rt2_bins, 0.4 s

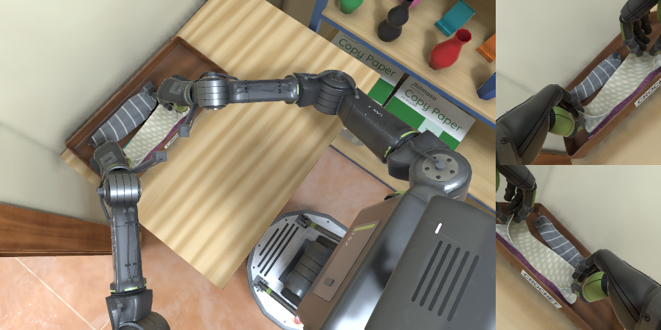R 644 -97 73, 14 2 -99, 98 17 14, 7, tips 15 36 124, 21 58 125, 4 58 125, -13 58 122, -27 61 109. L 655 99 71, 13 -3 -99, -95 28 -14, 8, tips 15 -36 124, 21 -58 125, 4 -58 125, -13 -58 121, -28 -60 109. Base. Camera 258 100 933, 14 -21 -97, -81 -59 1

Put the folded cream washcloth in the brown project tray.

0 125 128 131 128 128 128 215 128 127 128 128 129 128 128 129 128 128 129 128 128 130 128 125 128 131 128 128 128 215 129 129 128 128 126 128 128 127 128 128 126 128 128 126 128 128 128 128
